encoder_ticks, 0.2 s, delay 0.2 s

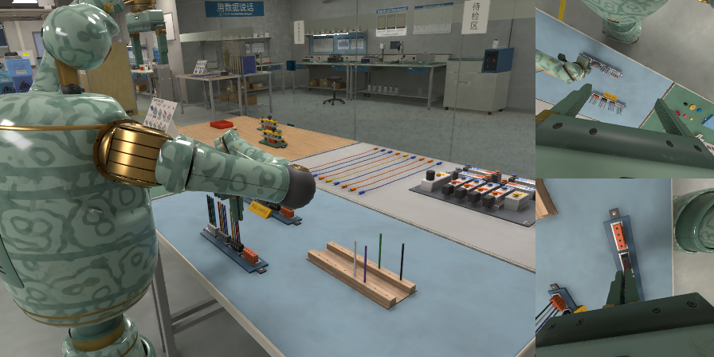R joints 72 33 -77 116 -152 121 141, 400 -111 931, 1 0 -100, -97 23 -1, 4. L joints 152 25 -93 89 -93 141 -162, 332 104 1369, 0 0 -100, 0 100 0, 110. Torso joints 340. Base. Camera -286 -863 1405, 70 63 -34, 66 -75 -6
2862,2420,1177,3362,324,3429,3648,4,3774,2337,992,3064,987,3647,200,110,340,0,0,2048

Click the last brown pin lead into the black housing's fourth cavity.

2863,2420,1176,3364,323,3430,3650,31,3775,2337,992,3064,987,3648,200,110,340,0,0,2048
